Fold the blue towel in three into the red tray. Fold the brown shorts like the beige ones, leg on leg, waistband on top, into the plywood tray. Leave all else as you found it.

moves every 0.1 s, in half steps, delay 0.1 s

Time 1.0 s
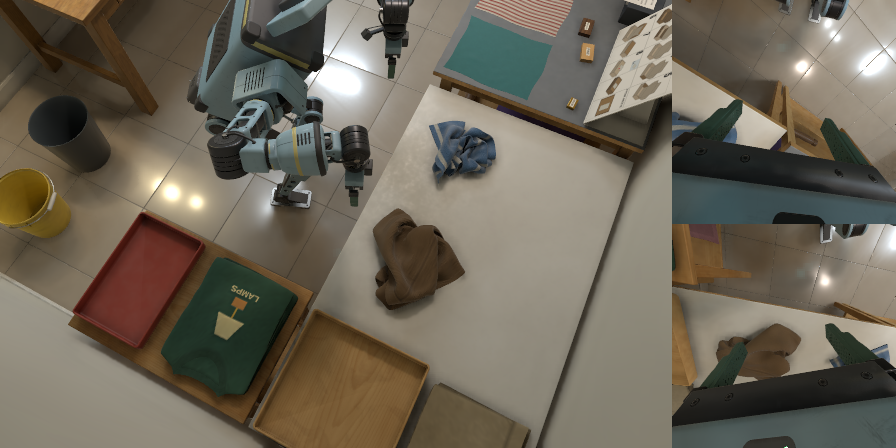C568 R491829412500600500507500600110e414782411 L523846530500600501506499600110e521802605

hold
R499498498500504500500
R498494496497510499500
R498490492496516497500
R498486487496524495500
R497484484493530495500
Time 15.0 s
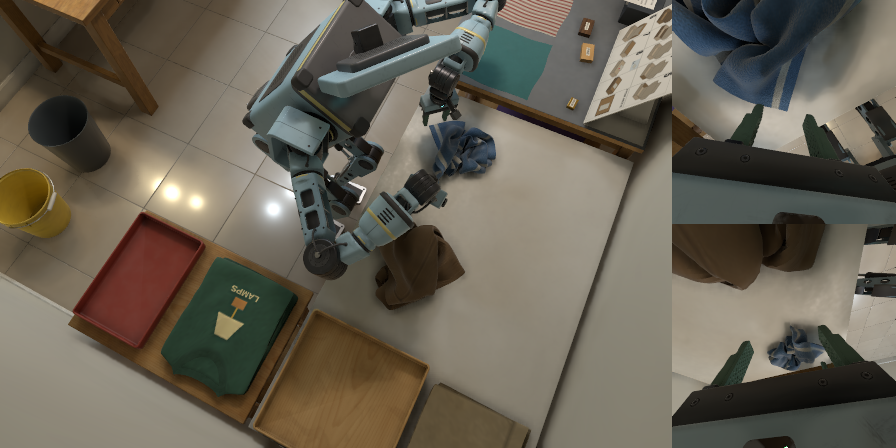C568 R545851414520591537414498551088e472827357 L559876492500600500403500474053e596806557

R527520523514478493500 L499508498
R525522524515478495491 L500510500
R524524526515476495500 L500510500499502503500
R521526525514476493490 L499510498
R518530529514478493500 L501512497500500500500
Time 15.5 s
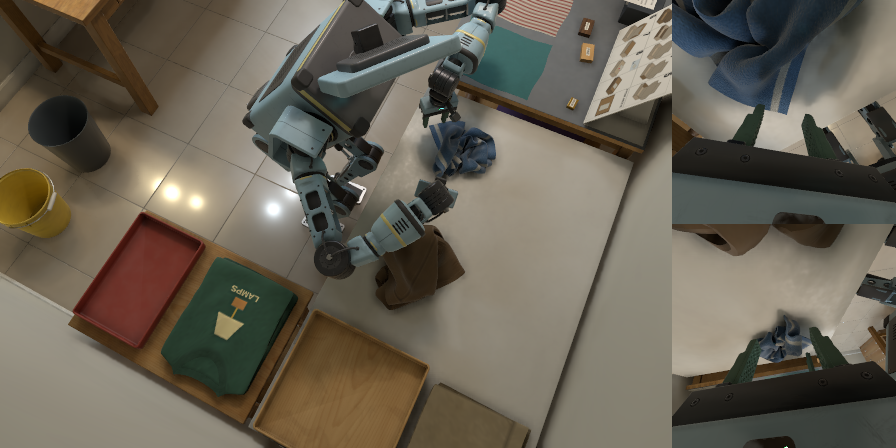C568 R552857421515583553405497531062e479835359 L559879491499600500403499475053e596807557

R518530529517478494490 L500512500
R515532531515478495500e523526511 L500512500
R513532531515478495493e524526513 L500514500
R511534532514476498500e528530516 L500514500
R509540533513476498494 L500514500
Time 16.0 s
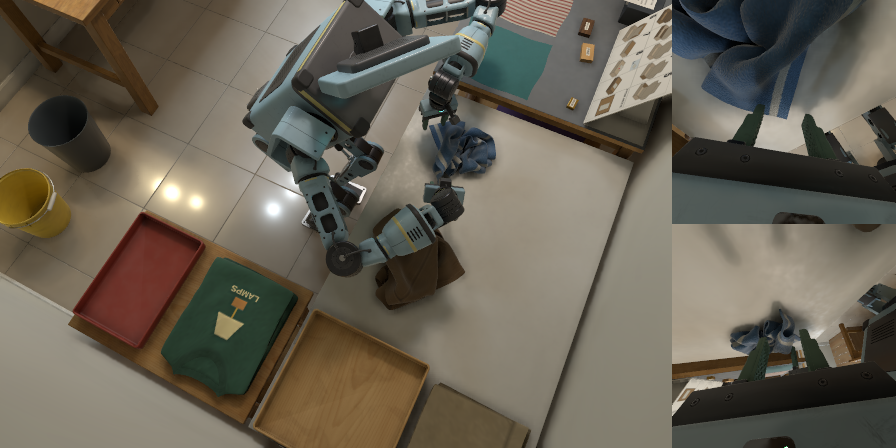C568 R557866429506574568400499509042e486843363 L559883491500600500403500475053e597810556

R508544534511478499500 L500516500
R507542532509482500497 L500516500
R505534524507486501500 L500512500
R503524516504490500500 L500508500
R500512509502494499500
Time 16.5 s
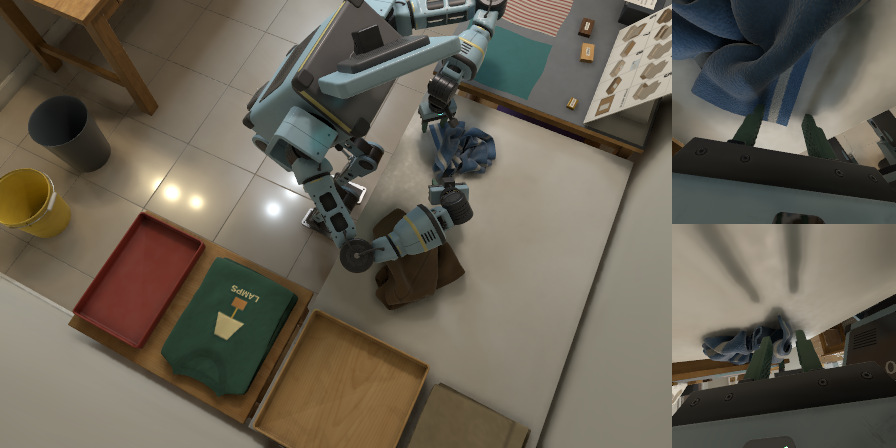C568 R559876437493567574400499491033e492850368 L559886491500600500403500475053e597812555

hold
hold
hold
R502502504 L499502498
R501506506
R499512512 L500504500500502500500
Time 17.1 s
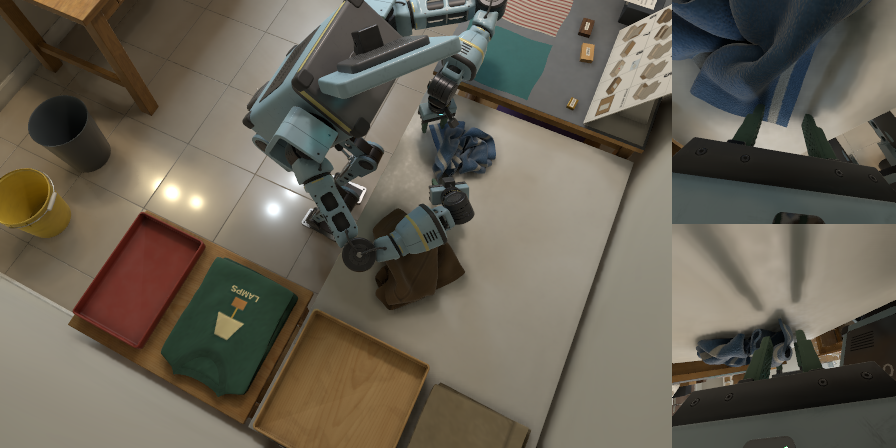C568 R559877438492567574401500489033e493851368 L559887491500600500403500475053e597812555

R498516514
R499518516 L500506500
R500518518
R500518518 L500506500
R499516516 L500508500
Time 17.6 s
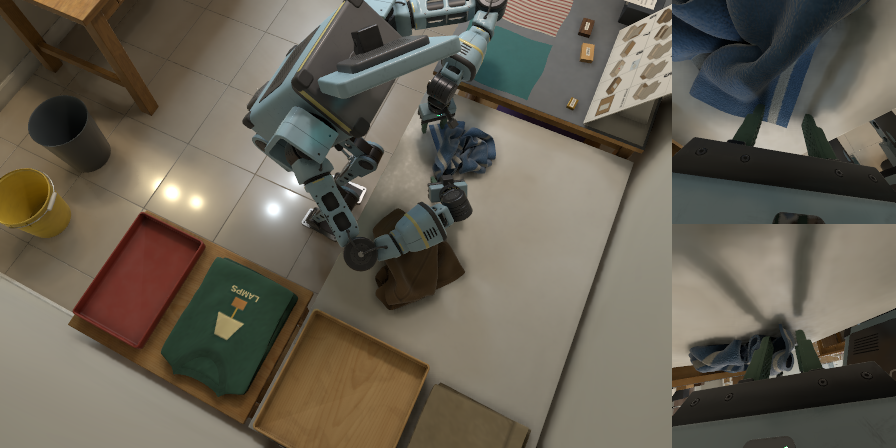C568 R559882443492567574401500489033e494854370 L559887491501600500403501476053e597812555

R500512513
R500508509 L500508500
hold
hold
hold
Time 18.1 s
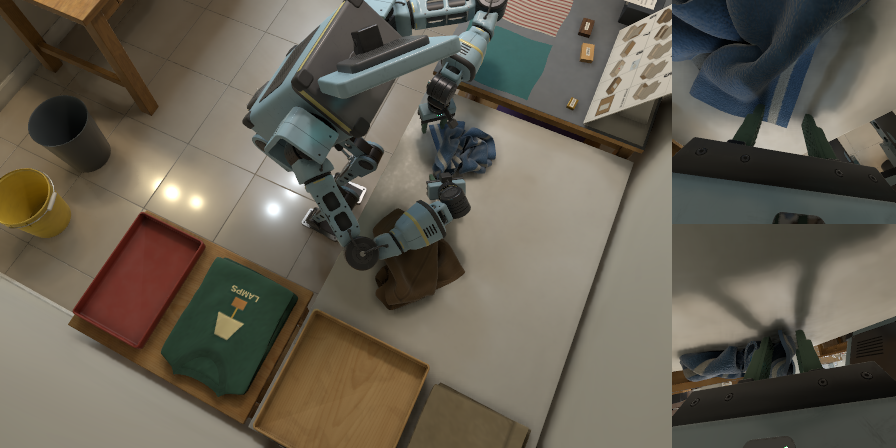C568 R558884445492567574401500489033e494855371 L559887491501600500403501476053e597812555

R502500499500500500497 L499508498499502503492
hold
L500508500499500503500
hold
R500500500500500500497 L498508501499500503494
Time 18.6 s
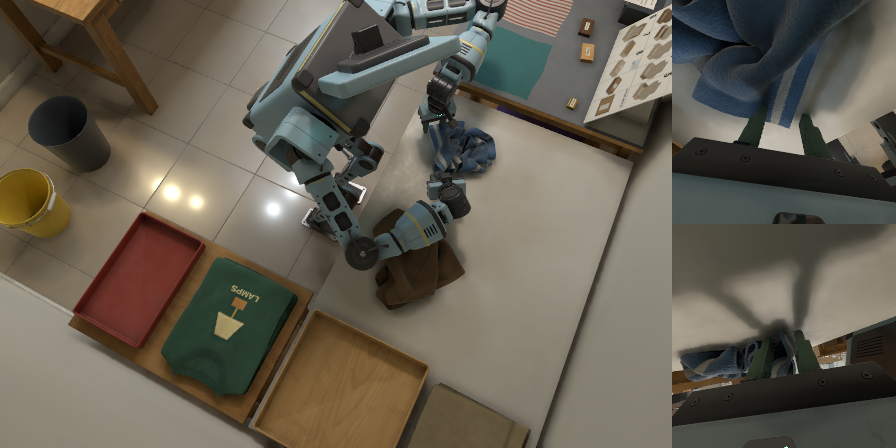C568 R559884445492567574401500489030e494855371 L559887491501600500403501476046e597812555

hold
hold
hold
R500502500500500500497 L498508501499500503494
hold
L497508499500500504497
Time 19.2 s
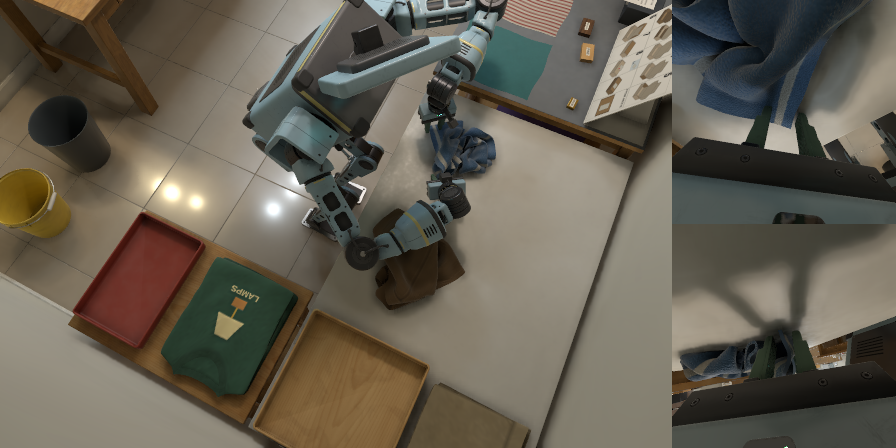C568 R558884445492567574401500489024e494855371 L560887491501600499403501476034e597812555

hold
R502500499500500500497 L496508502501500502494
hold
hold
hold
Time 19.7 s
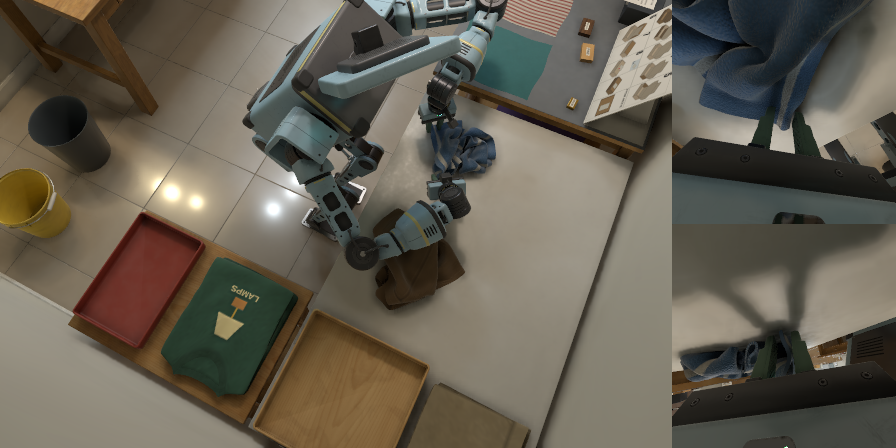C568 R559884445492567574401500489021e494855371 L560887491501600500403501476026e597812555

R500500500500500500496 L498508501500500504493
Re499492498
hold
hold
hold
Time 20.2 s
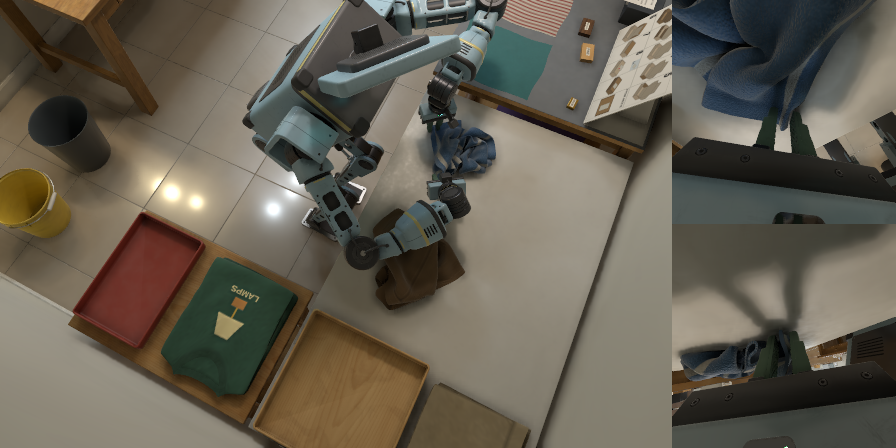C568 R559884445492567574401500489017e494854371 L560887491501600500403501476019e597812555

R500500500500500500497 L496508502501500502493
hold
hold
hold
R500500500500500500486 L498508501499500503494
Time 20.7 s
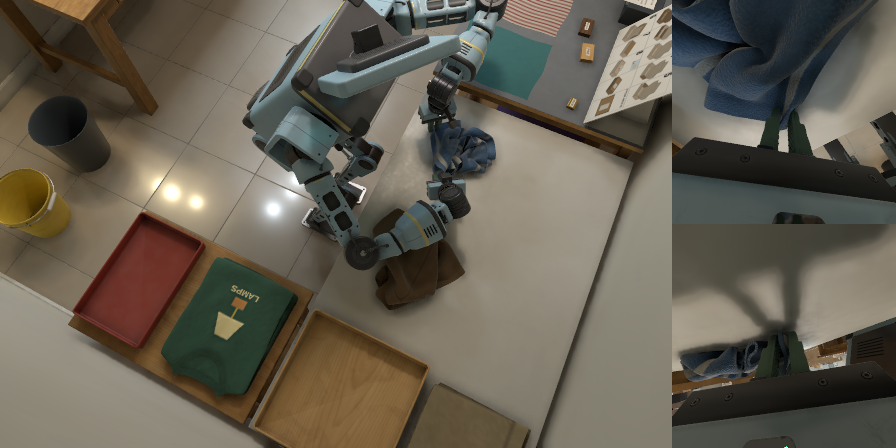C568 R559884445492567574401500489014e494854371 L559887491501600500403501476013e597812555

L498508501499500503494
hold
hold
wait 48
R501490497496504502500 L500498500501504502500
R500478496492506502500 L501486497501508502500
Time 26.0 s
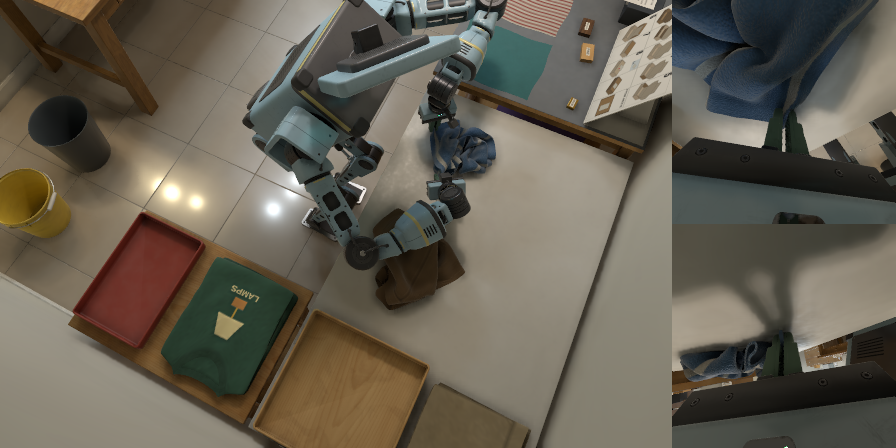C568 R558883445493568573400499491003e494854370 L559887491500600500403500477006e597812555

R501464493487510500500 L505468496500512500500e495472503
R500454491484512499500 L506452495500514500500e492468502
R499448489479514499500 L507444492502518499500e495468507
R498444487478516500500 L511442490500520500500e492468506
R498444486479518501500 L511442490500520500500
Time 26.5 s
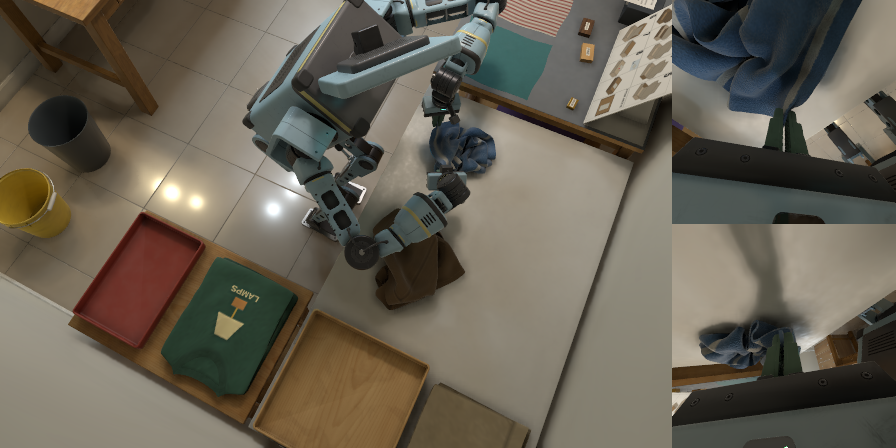C568 R558871443501579561400499502003e495843367 L561874489500600500400500492005e596804556

R499444485478518500500 L514440489502518499500
R499448485479516497500 L514444489500518496500
R500446487478516495500e505444496 L516444488497518490500
R501446484478518495500 L520444486498518487500
R501446484477518493500 L521446483498516487500
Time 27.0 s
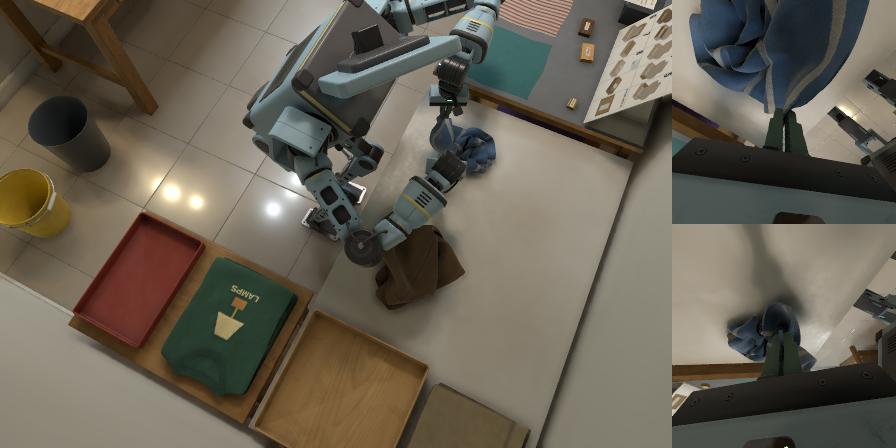C568 R558856438512590542402504519003e497828366 L566857486506600499401506509005e593796557

R500446482479516493500 L520446481497516488500
R502446481477516493500 L523446482496518487500
R502448481478518495500 L524446482498518486500
R502448481477518493500 L524446482498516487500e487470495
R501448479477518493500 L525448479497516488500
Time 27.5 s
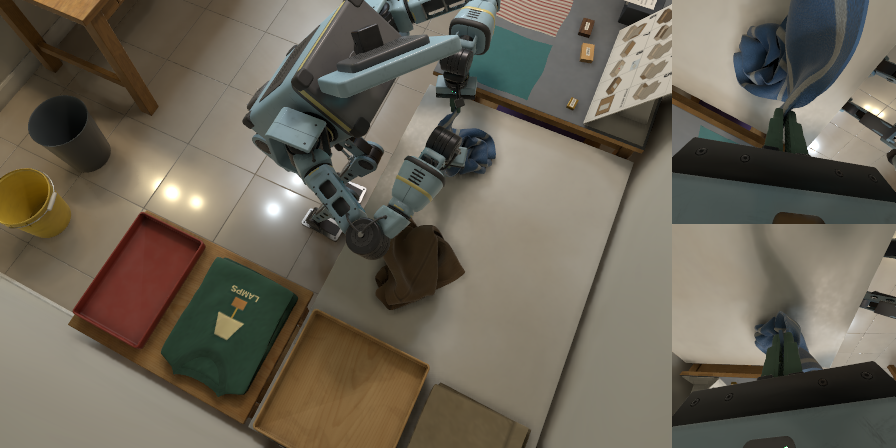C568 R558841433522596519407516532003e499814368 L572842481517598494405518525005e591789555

R499448480477516493500e503444512 L527448478496518487500e497492493
R501448479477516493500 L529448477496518487500e504506489
R502450477477518493500 L528450475497516488500
R503454479480516494500 L526454476498516487500
R502458481482514495500 L525458479498516487500
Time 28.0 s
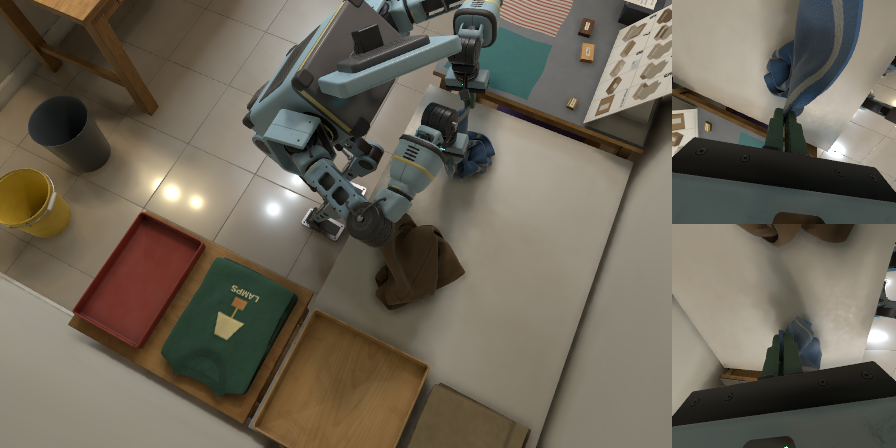C568 R558827427529596494414528541003e500801372 L579828474527596488413529539005e590788553

R499468485485512496500e498462514 L521468483498512492500
R501478488489508496500e491466509 L514478489497508495500
R501488493495504498500 L506490495
L501496497
R500500500
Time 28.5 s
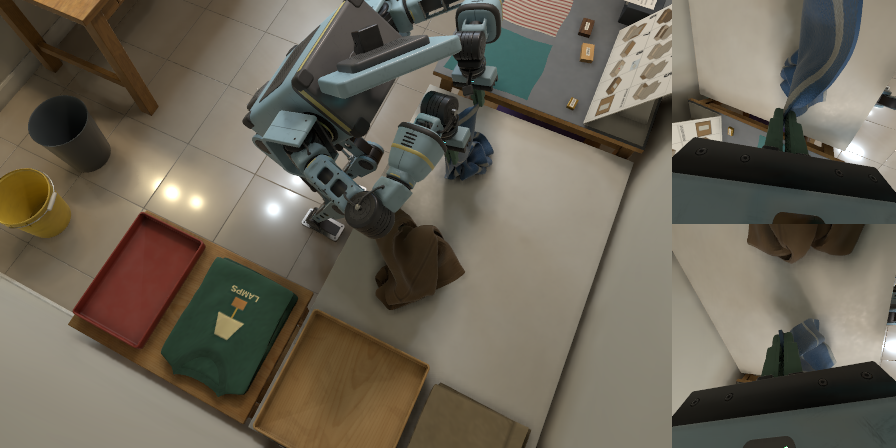C568 R559822425530594484417534544003e499794374 L583823472530594484417534544005e589786552

hold
hold
hold
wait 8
R500498500499500498500 L502498499
R505488497497500495500 L507490497498500496500
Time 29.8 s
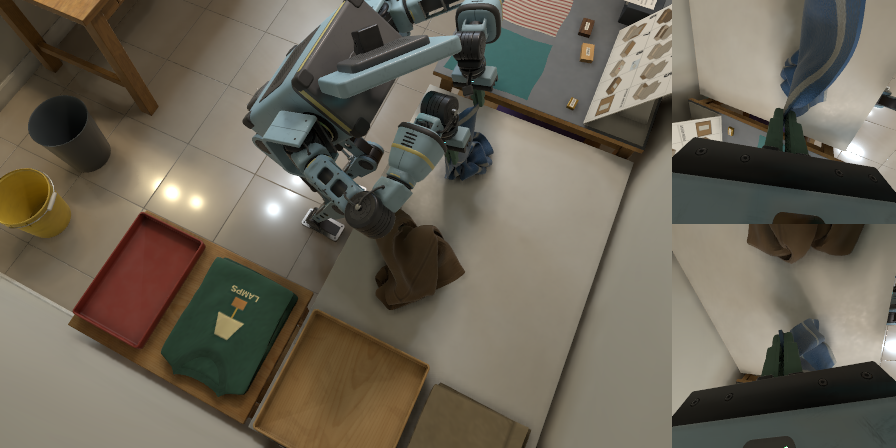C568 R559822425530594484417534544003e499794374 L583823471530594484417534544005e589786552

R512476492496500491500 L515476495496500491500
R520462486493500486500 L522460491493500486500
R527450482491500482500 L530448488491500482500
R530442479490500478500 L533440486490500478500
R532436478487500477500 L536434487487500477500
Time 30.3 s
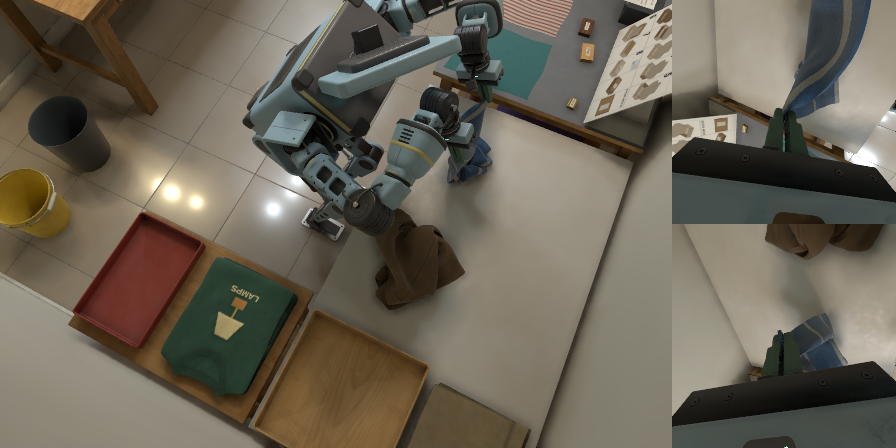C568 R564812421541589479421546542003e498790375 L589813469541589479421546542005e587782552

R533434477486500476500e491474509 L538432486487500477500
R532434480488500475500e489472510 L538430486489500477500e496492495
R532432480489500477500 L535430485489500477500e497494493
R532432480489500477500 L535432485487500477500
R532432480486500476500 L535430485486500476500
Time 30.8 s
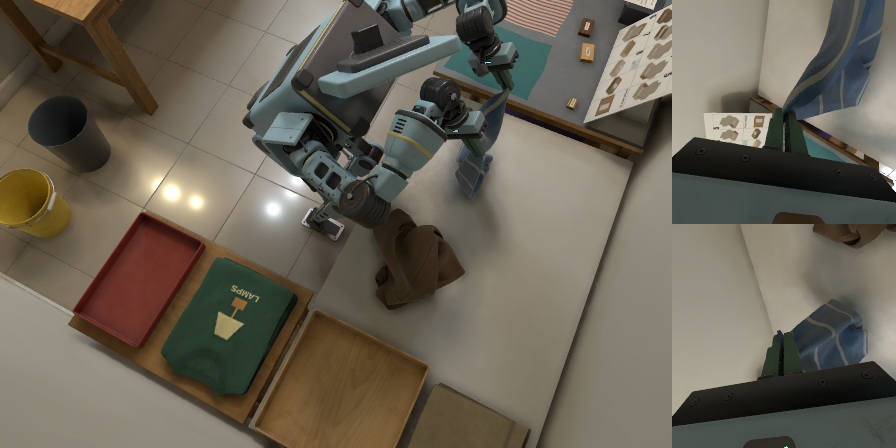C568 R573794415558575470433566535003e496784378 L599794465558575470433566535005e585779552

R531432481486500476500 L533430486488500475500e501500488
R530430479489500477500 L532430484490500478500
R531432481490500478500 L534432483489500481500
R529432482490500480500 L533430486488500479500e499500485
R528428484488500479500 L531430487490500478500e500502482
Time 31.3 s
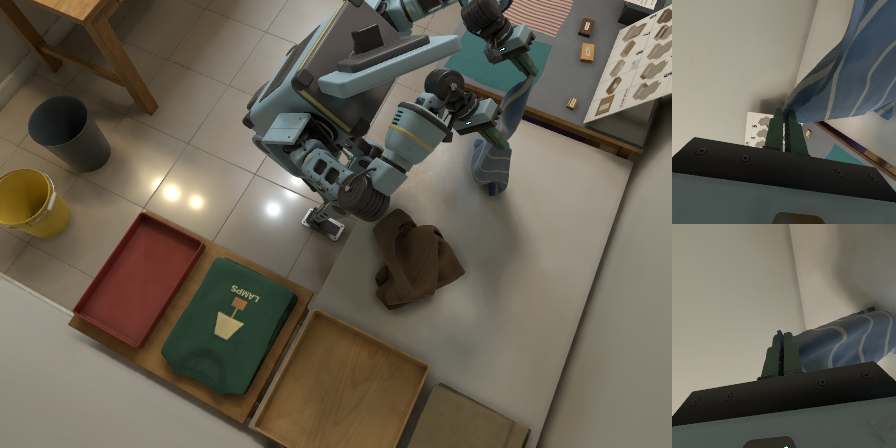C568 R581775410572558462449582527003e496779381 L608775461572558462449581527005e584778548

R529430482488500479500e512498512 L531430487490500478500e498498483
R529430482490500478500e523508511 L529428486488500479500e499500480
R529430482490500478500e524506513 L531430485489500481500e499504476
R528430484490500478500e523504516 L531430485490500480500e500504473
R524432486490500480500e521502516 L525432488490500480500e498500477
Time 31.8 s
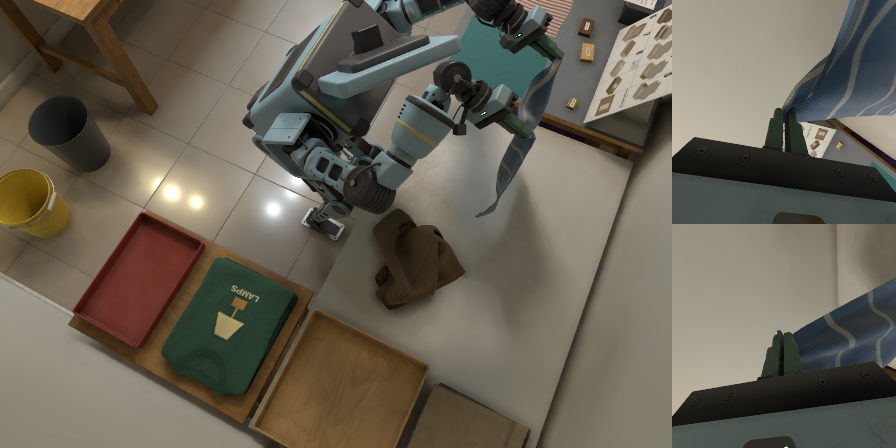C568 R589755405581539457466592518003e501779385 L617755457581540457465592519005e584778542

R522438485490500483500 L523438489491500482500e492492488
R519452489491500486500 L518452491493500486500e492490493
R513466494495500489500e511500508 L511466495493500490500
R505484497e511506504 L505484497
L502496499498500496500
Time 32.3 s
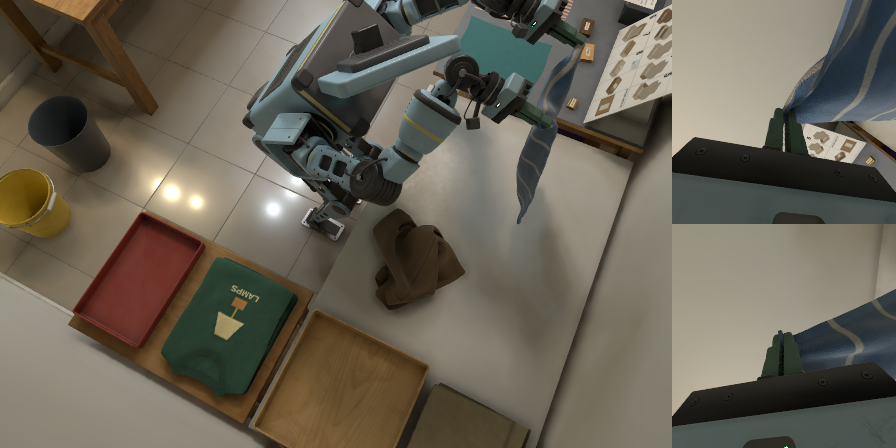C568 R594742402586526455477597512003e504779388 L622742455585526455477596512005e582776539

R500500500499500498500
L500500500
hold
hold
hold
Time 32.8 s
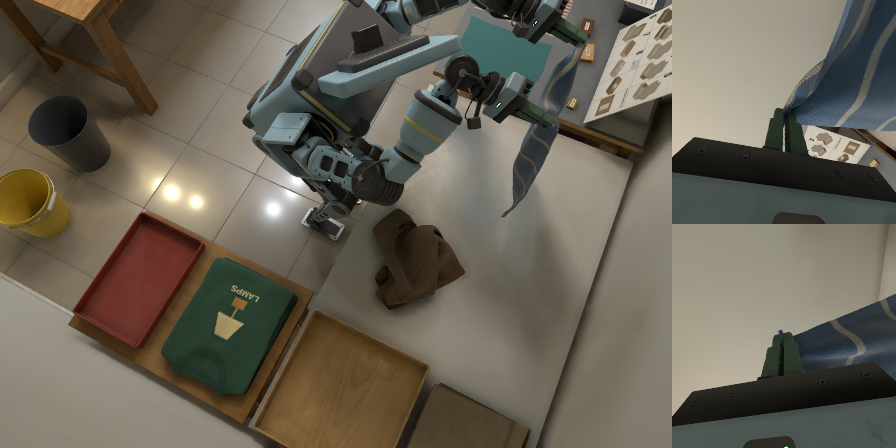C568 R594742402586525455478597512003e504779388 L622742455586525455478597512005e582776539

hold
hold
hold
hold
hold
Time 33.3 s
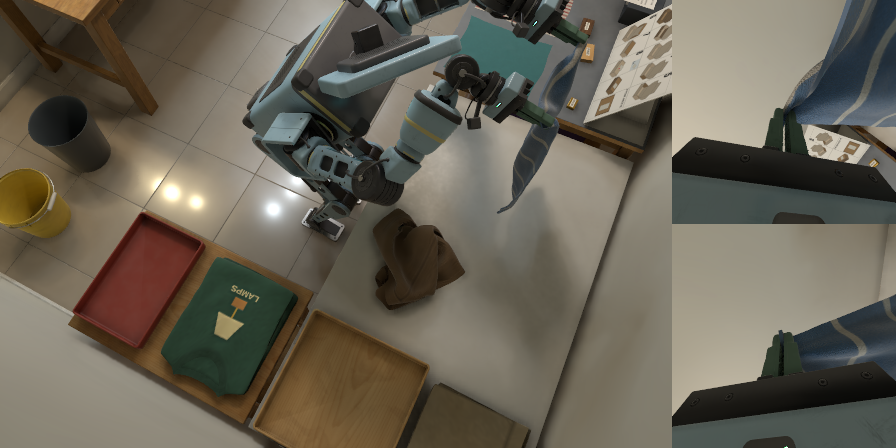C568 R594742402586525455478597512003e504779388 L622742455586525455478597512005e582776539

hold
hold
hold
hold
hold
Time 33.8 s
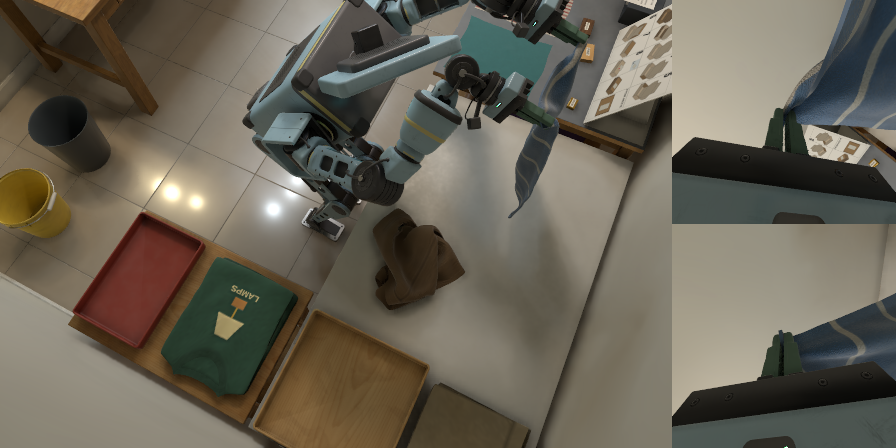C568 R594742402586525455478597512003e504779388 L622742455586525455478597512005e582776539

hold
hold
hold
hold
hold
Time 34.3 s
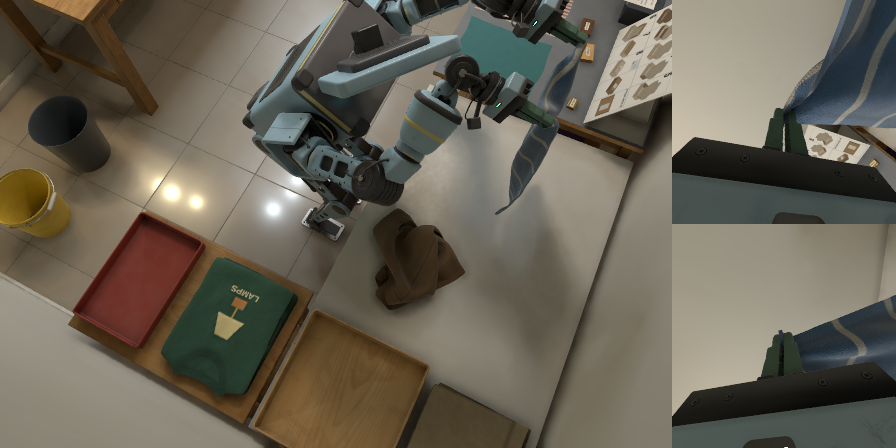C568 R594742402586525455478597512003e504779388 L622742455586525455478597512005e582776539

hold
hold
hold
hold
hold
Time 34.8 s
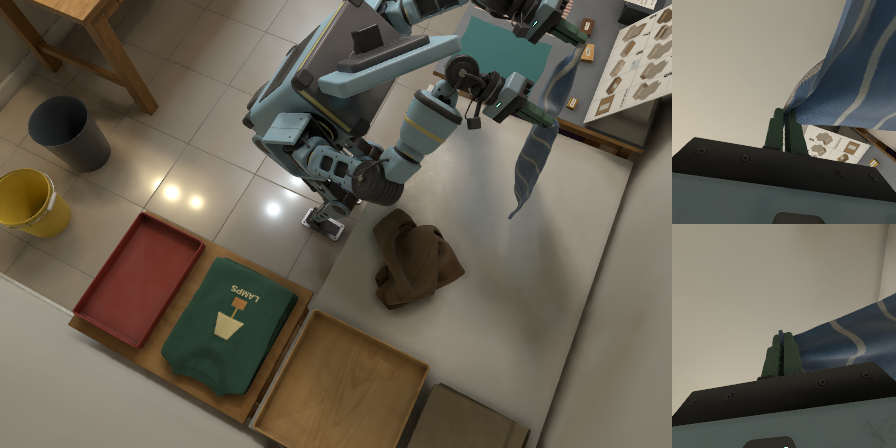C568 R594742402586525455478597512003e504779388 L622742455586525455478597512005e582776539

hold
hold
hold
hold
hold
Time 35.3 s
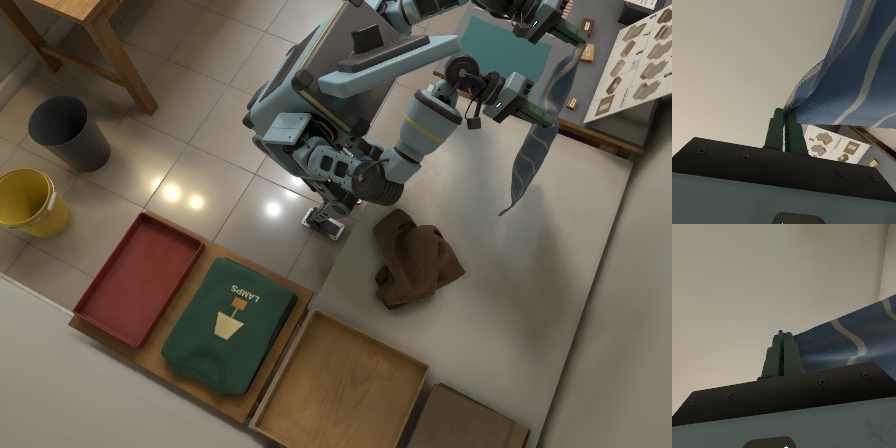C568 R594742402586525455478597512003e504779388 L622742455586525455478597512005e582776539

hold
hold
hold
hold
hold
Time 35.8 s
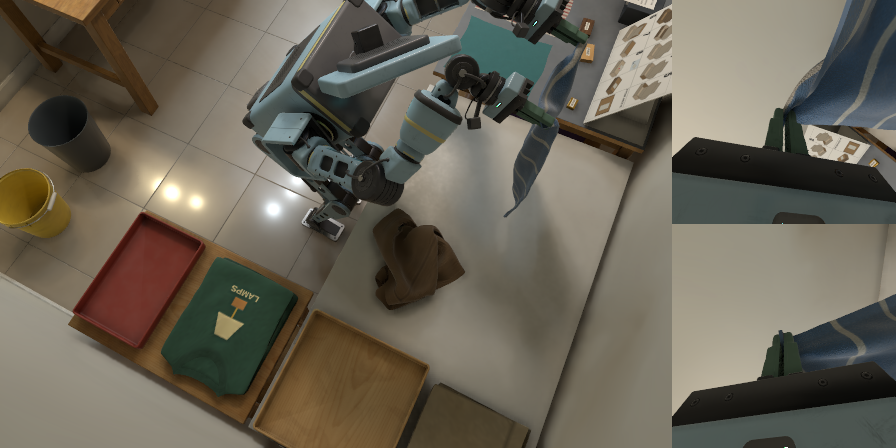C568 R594742402586525455478597512003e504779388 L622742455586525455478597512005e582776539

hold
hold
hold
hold
hold
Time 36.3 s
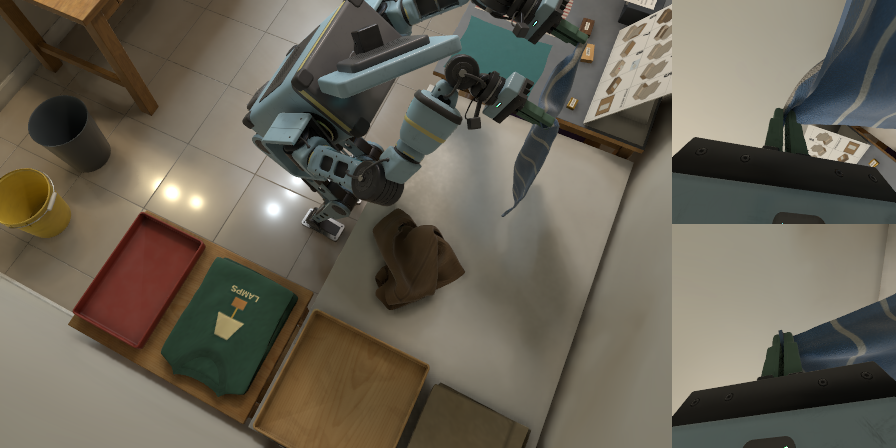C568 R594742402586525455478597512003e504779388 L622742455586525455478597512005e582776539

hold
hold
hold
hold
hold
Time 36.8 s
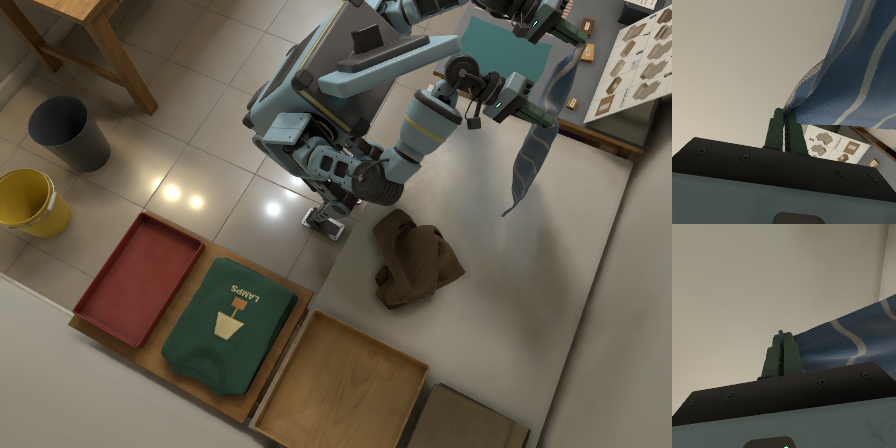C568 R594742402586525455478597512003e504779388 L622742455586525455478597512005e582776539

hold
hold
R512506492500500500500 L513506494501500502500
R525514483501500502500 L528514489502500504500
R540524476502500504500 L542524482502500504500
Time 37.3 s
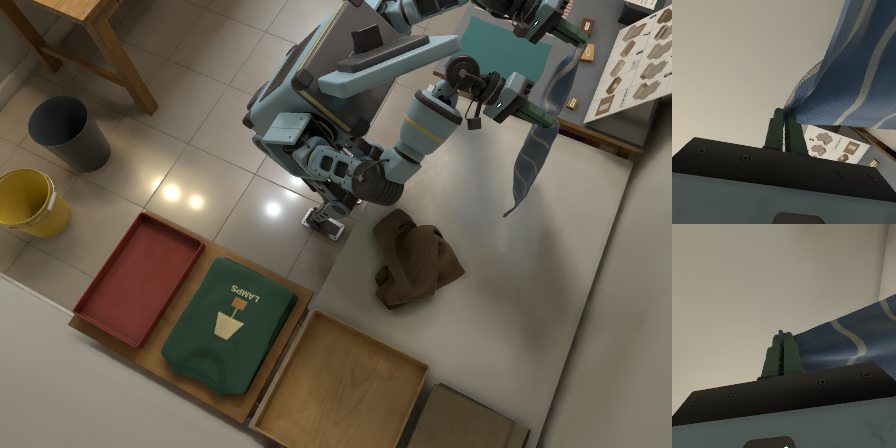C568 R596743401586526455477597512003e505780388 L624743454585526455477596512005e582777538

R545530474502500504500 L548530479502500504500
R543538475503500505500 L546536480503500505500
R537542475503500505500 L540542483503500505500
R526546481503500505500 L530544488503500505500
R514548489503500505500 L517548494503500507500
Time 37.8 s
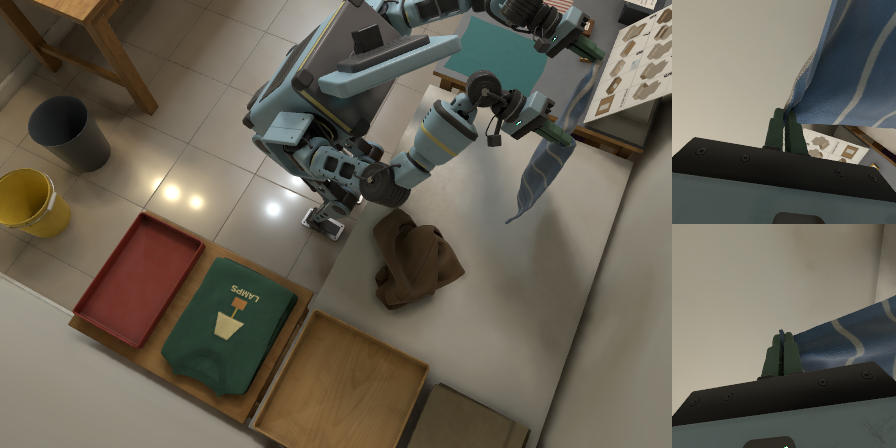C568 R607753394584531456472595515003e509785388 L636753449584532456472595515005e585782535

R499552498505500511500 L504552503505500511500
R487556504510500515500 L491558509509500514500
R478560510510500517500 L479560512510500515500
R471562514509500518500e490510483 L474562515509500518500
R469562515510500520500 L468560517510500520500
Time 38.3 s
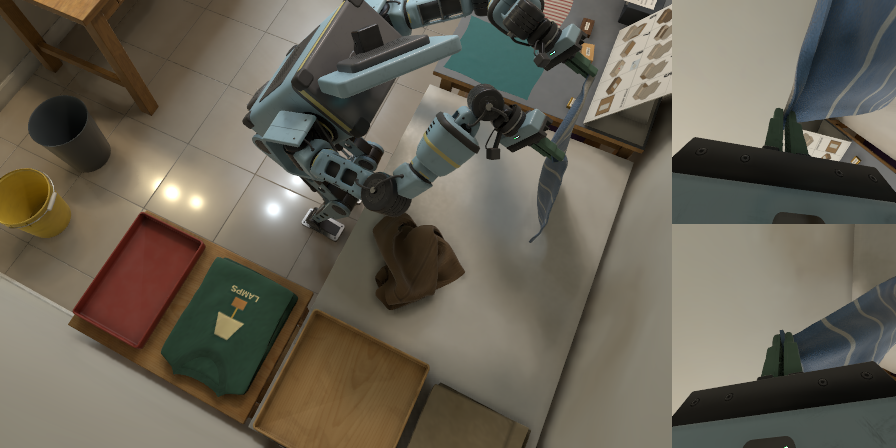C568 R604768395580544458461590521003e508790383 L634768450579544458461590521005e589787538

R466556517511500519500 L468558520510500520500
R464554517511500519500 L467554518511500519500
R463550520510500520500 L465550519511500519500
R461548521510500522500 L461548521510500520500
R458546523512500521500 L458546523510500520500
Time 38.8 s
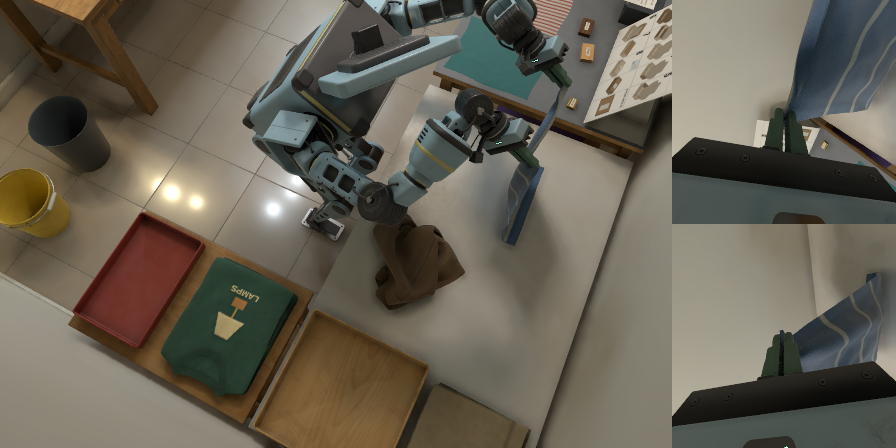C568 R596782399572559463448581528003e507794380 L626782455571560463447580528005e590790541

R456546524510500522500 L456544524511500519500
R453544523510500522500e487496491 L454544524511500519500
R452542525511500519500e474484488 L452544525510500522500e503504512
R450542526511500519500e472480489 L450542526510500522500e498492519
R450542526510500522500e478484491 L450542526511500519500e495486518
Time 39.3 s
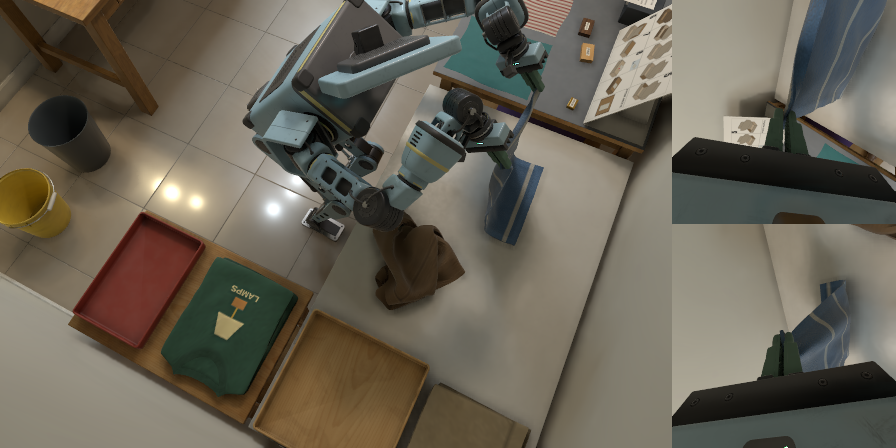C568 R582796407558576470433565536003e502793377 L612796462557577470432564536005e592792545

R450542524510500522500e479486493 L451542528511500519500e495486522
R452542525512500521500e485496492 L455542526512500521500e497492517
R454542524512500521500e494508492 L454544524510500522500e503504510
R454542524510500520500e492506493 L453544523510500520500e500498513
R454544524510500520500e485496492 L454544524511500519500e497494517
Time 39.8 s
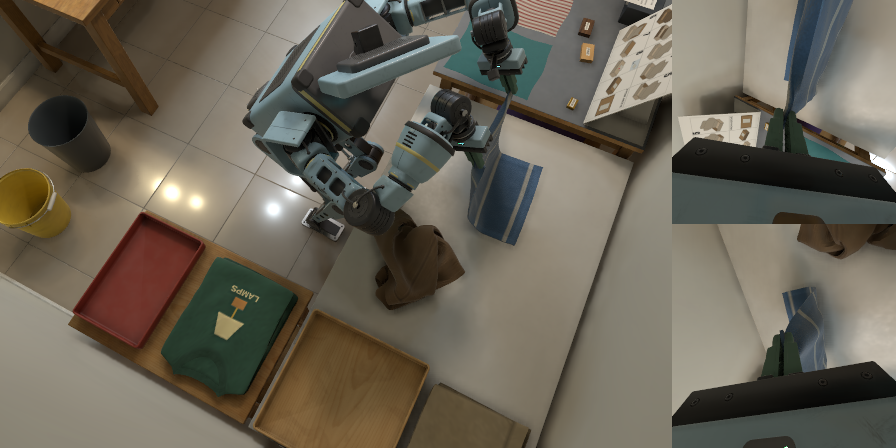C568 R569807414542588478422547541003e498792374 L598808469541588478422547542005e591791550

R453542523511500519500e485498492 L455540526511500519500
R453540523511500519500e491508491 L454542524510500520500
R454542524511500519500e498514492 L456544524510500520500
R454540524510500520500 L454540524509500518500
R454540524510500520500 L452540525510500517500
